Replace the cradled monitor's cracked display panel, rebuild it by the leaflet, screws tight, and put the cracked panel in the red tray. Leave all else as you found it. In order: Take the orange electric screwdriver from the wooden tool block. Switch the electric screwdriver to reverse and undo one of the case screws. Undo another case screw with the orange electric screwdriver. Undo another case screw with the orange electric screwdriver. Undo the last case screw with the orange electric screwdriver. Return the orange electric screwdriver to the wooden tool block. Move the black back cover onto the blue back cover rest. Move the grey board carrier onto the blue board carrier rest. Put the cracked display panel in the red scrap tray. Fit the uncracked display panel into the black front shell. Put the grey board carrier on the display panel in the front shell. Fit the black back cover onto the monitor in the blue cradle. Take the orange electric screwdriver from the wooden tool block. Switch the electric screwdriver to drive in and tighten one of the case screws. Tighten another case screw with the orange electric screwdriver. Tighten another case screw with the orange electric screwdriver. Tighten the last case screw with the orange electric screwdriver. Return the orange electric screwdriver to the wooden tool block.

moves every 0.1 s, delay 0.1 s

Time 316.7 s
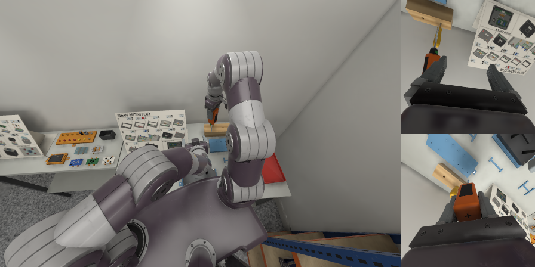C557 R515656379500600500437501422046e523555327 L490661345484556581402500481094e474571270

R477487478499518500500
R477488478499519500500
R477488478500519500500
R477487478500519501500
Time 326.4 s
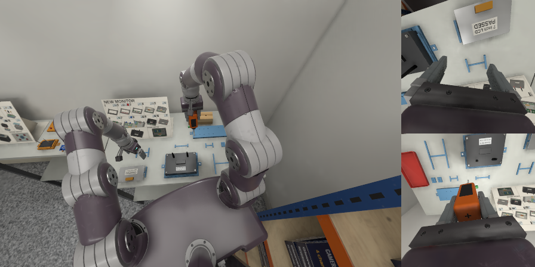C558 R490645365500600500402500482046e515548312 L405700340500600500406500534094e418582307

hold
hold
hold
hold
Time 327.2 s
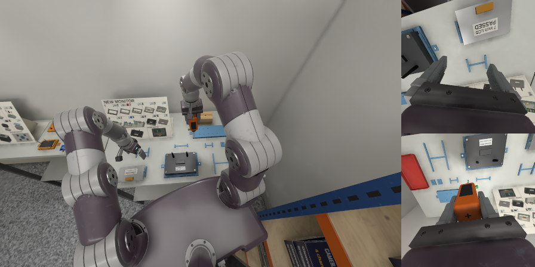C557 R489651363500600500401500484046e513549314 L404699340500600500406500534094e417581308

R496544486500504500500
R497543485500504500500
R498533487500504500500
R499522491
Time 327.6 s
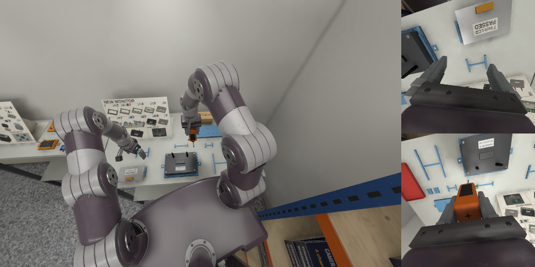C557 R488670357501600499400501491046e509557319 L404700340500600500406500534094e418582308

R500510495
hold
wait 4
R501499498
hold
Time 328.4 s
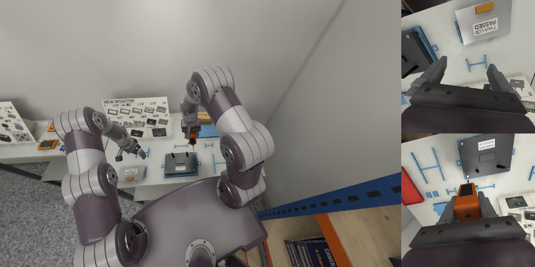C557 R487674356501600499400501492046e507560321 L404700340500600500406500534094e418582308

hold
hold
R501502494501501501500
R501506490
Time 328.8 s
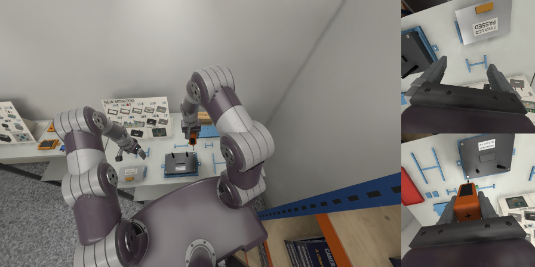C557 R488675356500600500400500492046e507560321 L404700340500600500406500534094e418582308

R501506492
R501505496
R501505498
R500505499
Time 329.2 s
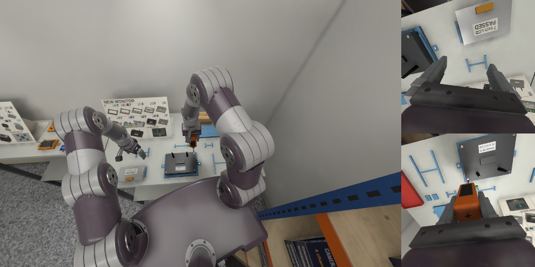C557 R488678353500600500400500493046e506561321 L404699340500600500406500534094e418582308

R500503499
R500503499
R501503499
hold
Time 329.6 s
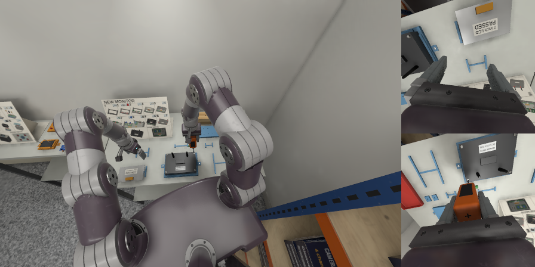C557 R488679354500600500400500493046e506562322 L404700340500600500406500534094e418582308

R501504500
R500505500
hold
R501506499
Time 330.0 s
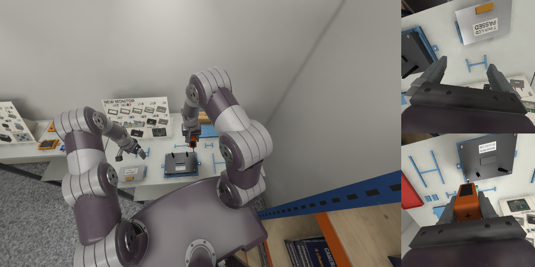C557 R488679354500600499400500493046e506563323 L404700341500600501406500534094e417582308

hold
hold
hold
hold
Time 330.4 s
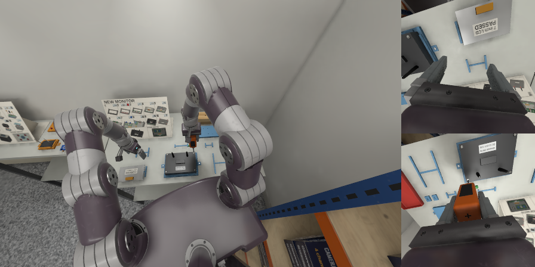C557 R488679354500600500400500493046e506562323 L404700341500600501406500534094e417582309

hold
hold
R501507499
R501507499
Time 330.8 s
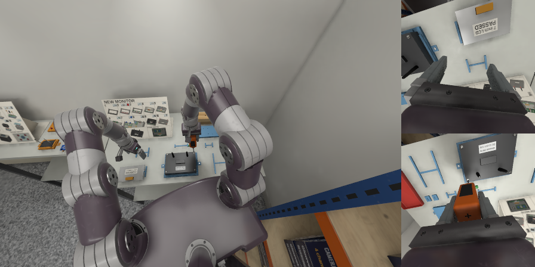C557 R488679354500600500400500493046e506562323 L404700341500600501406500534094e417582309

hold
R501507499
hold
R501507499
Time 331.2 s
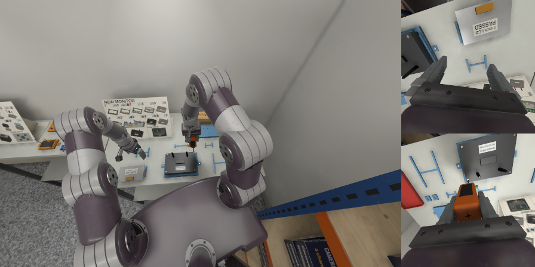C557 R488679354500600500400500493046e506562323 L404700341500600501406500534094e417582309

hold
R501507499
hold
R501507499500500501500
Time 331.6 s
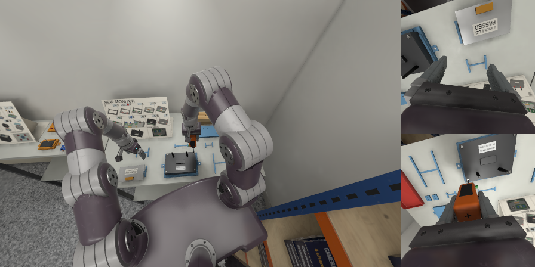C557 R488679354500600500400500493046e506562323 L404700341500600501406500534094e417582309

hold
hold
hold
hold
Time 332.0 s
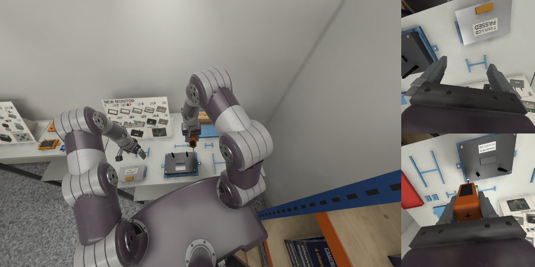C557 R488679354500600499400500493046e506562323 L404699341500600501406500534094e417582309

hold
hold
hold
hold
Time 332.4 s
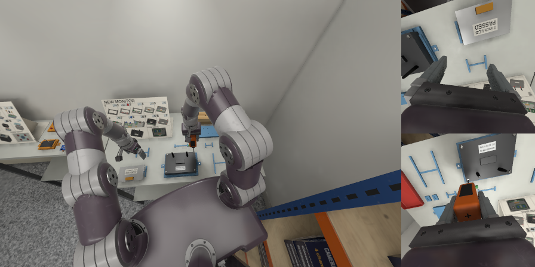C557 R488679354500600499400500493046e506562323 L404699341500600501406500534094e417582309

hold
R501505498
R501502498
R501497499
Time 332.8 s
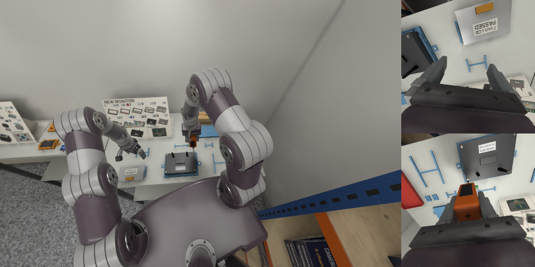C557 R488678354500600500400500493046e506562323 L404700341500600500406500534094e417582308

R501492499
R501489499
R501489497
R501492494
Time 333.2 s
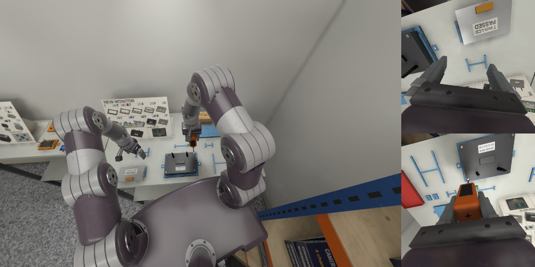C558 R488676353499600500400499493046e507560320 L404699340500600500406500534094e418581307

R501496488
R501498473
R502498458
R504498451
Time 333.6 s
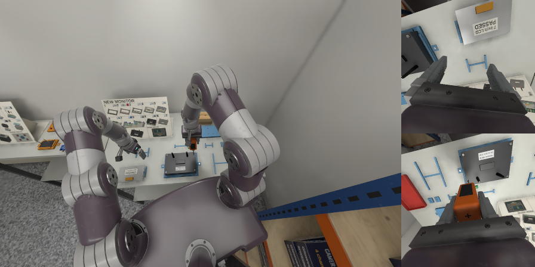C558 R488675345499600500400499493046e507557316 L404700340500600500406500534094e418581307

R504499451
R503499461
R502499474
R502499487
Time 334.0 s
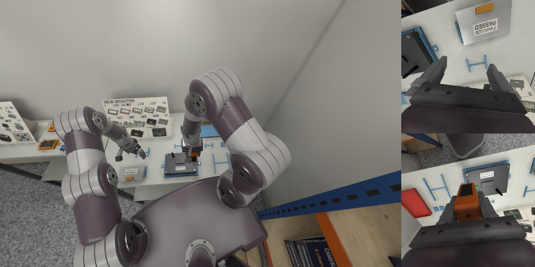C557 R490674328499600501400499493046e507553307 L404699340500600500406500534094e417582308

hold
hold
R500499499
hold
R501502497
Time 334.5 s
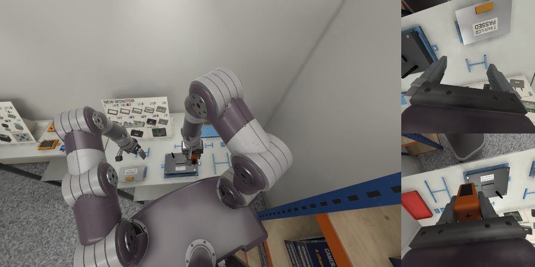C557 R490675326499600500400499493046e507553305 L404700340500600500406500534094e418582308

R501506496
R500507496
R500506497500500499500
R501505499
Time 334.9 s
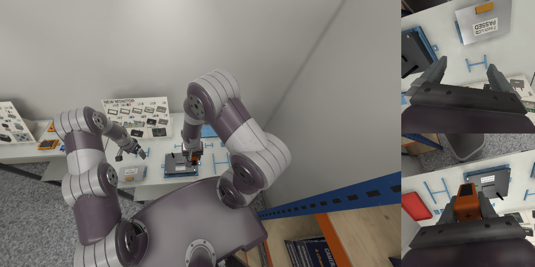C557 R490677325500600500400499493046e506554306 L404699340500600500406500534094e417582308

R501505499
R501503498
R501503498
R501504499
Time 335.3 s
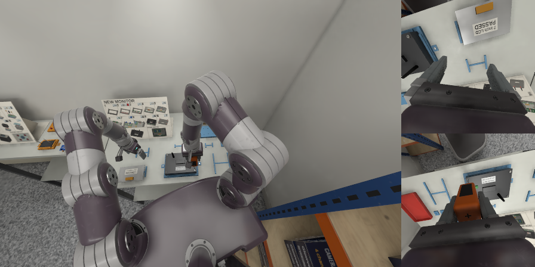C557 R490679325500600500400500493046e505556308 L404700340500600500406500534094e418582308

R501505499
R501505499
hold
R501506499
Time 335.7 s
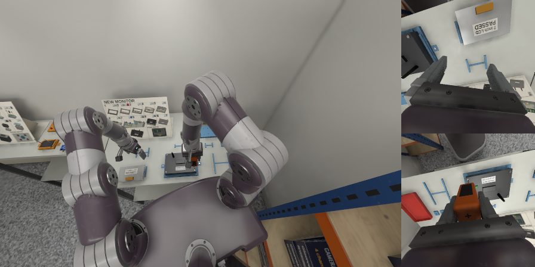C557 R490679325500600500400500493047e505556308 L404700340500600500406500534094e417582308

hold
hold
hold
hold
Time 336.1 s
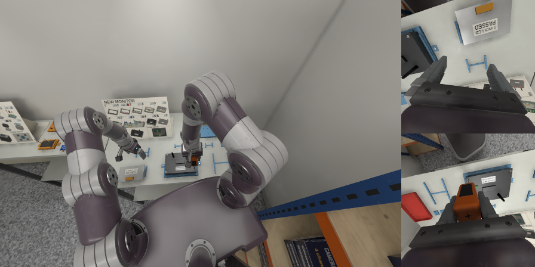C557 R490679325501600500400501493047e505556308 L404700341500600500406500534094e417582309

hold
hold
hold
hold
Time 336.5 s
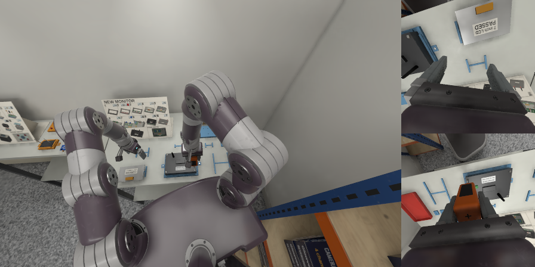C557 R490679326501600500400501493047e505556308 L404700341500600501406500534094e417582309

hold
R501506498
hold
hold
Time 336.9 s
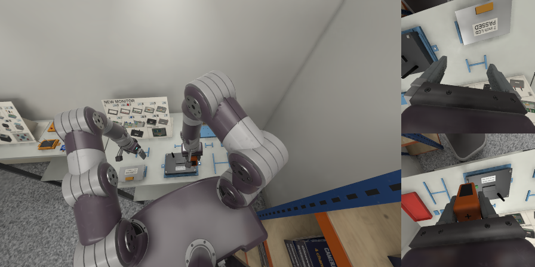C557 R490679325501600500400501493047e505556308 L404700341500600501406500534094e417582309

R502506498
hold
hold
hold
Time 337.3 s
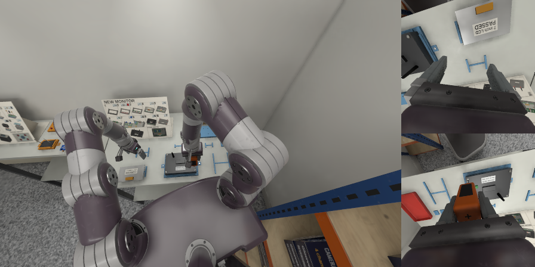C557 R490679325500600500400500493047e505556308 L404700341500600501406500534094e417582309

R501506498
hold
hold
hold
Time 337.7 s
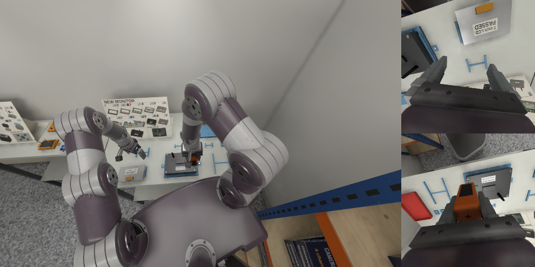C557 R490679326501600500400501493046e505556308 L404700341500600500406500534094e417582309

hold
hold
hold
hold
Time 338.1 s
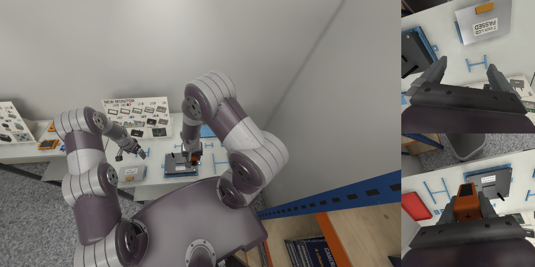C557 R490679326501600500400501493046e505556308 L404700341500600500406500534094e417582309

hold
hold
R502504497
R502501498
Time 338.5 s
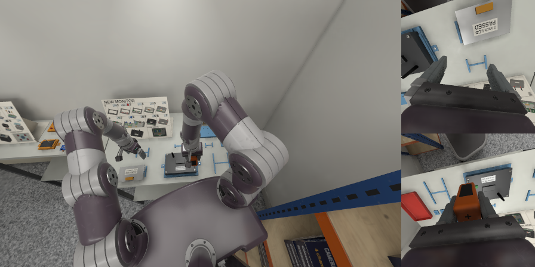C557 R490679326501600500400501493046e505556308 L404700341500600500406500534094e417582309

R501496498
R501490498
R500488499
R497490500
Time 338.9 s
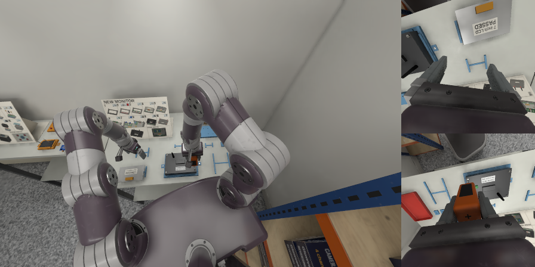C557 R490677324500600500400500493046e506554306 L404699340500600500406500534094e418581307

R487494499
R475497499
R463498498
R454498497
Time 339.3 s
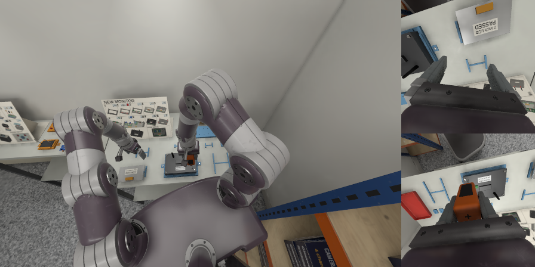C557 R484675325501600500400501493046e503554305 L404699340500600500406500534094e417582308

R450499496
R450499496
R451498496
R452498496
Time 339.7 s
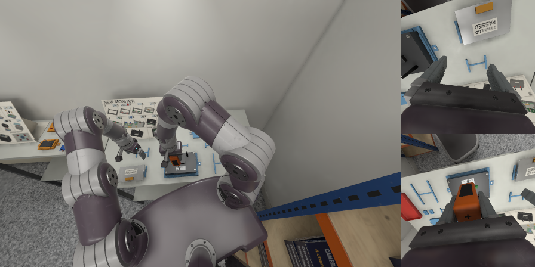C557 R467675324501600500400501493046e493557303 L404699340500600500406500534094e418581308

R461498497
R473498498
R487498498
hold
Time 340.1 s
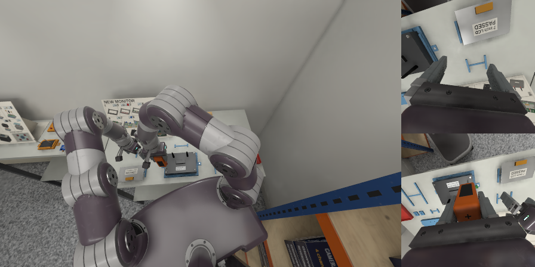C557 R447675322501600499400501493046e485562303 L404700340500600500406500534094e418581308

hold
hold
hold
R500499500
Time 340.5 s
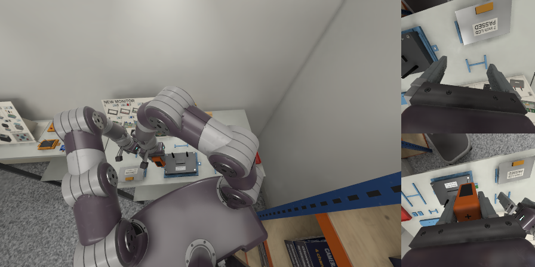C557 R446675322500600499400500493046e484562302 L404699340500600500406500534094e418581308

R500501499501500500500
R501506496502499501500
R501508495
R501506497
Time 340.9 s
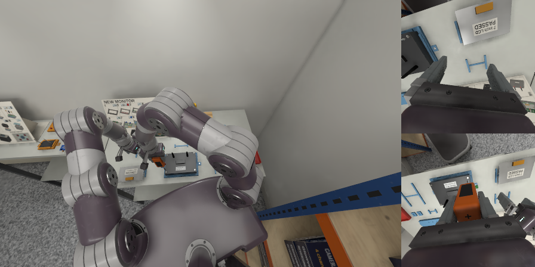C557 R446676322500600501400500492046e483563302 L404700340500600500406500534094e418582308

R501505499
R501505499
R501505499
R502505499
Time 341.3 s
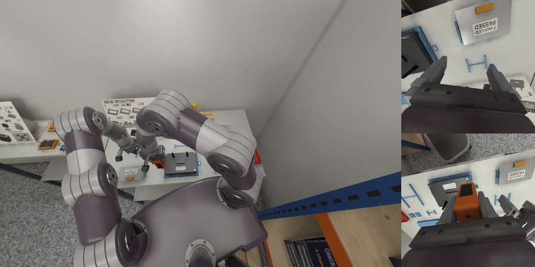C557 R446679321500600501400500492046e482565302 L404700340500600500406500534094e418582308

R502506499
R502507500
R502508500
hold
